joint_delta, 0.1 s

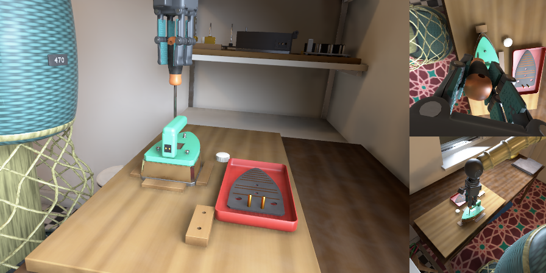R joints 132 30 63 125 -61 -68 7, 532 -11 250, 1 1 -100, 96 -27 1, 31. Torso joints 548. Camera 798 -593 280, -29 90 -31, 94 32 5

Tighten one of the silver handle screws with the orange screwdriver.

R471542529507477456260491
